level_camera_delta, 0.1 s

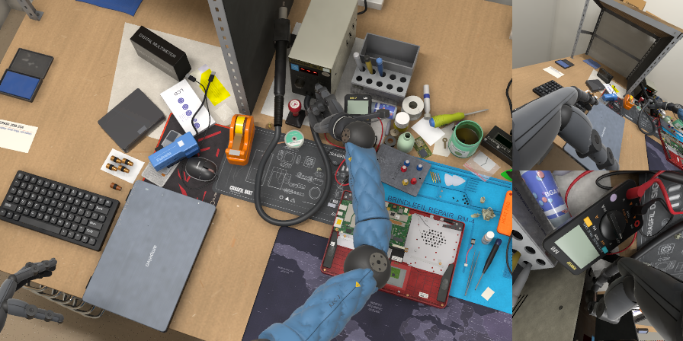R 4 1479 765, -39 4 92, -24 96 -14, 7, tips 16 29 123, 25 61 124, 6 44 73, -13 40 64. L -538 1298 256, 84 52 18, 31 -17 -94, 96, tips 17 13 122, 29 -106 123, 6 -107 125, -18 -107 121. Camera 1561, -9 93 36, 100 10 0

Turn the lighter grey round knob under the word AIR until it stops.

R499501499484499459493t502521493i498480492m500500497r500500497 L500500500500500500500
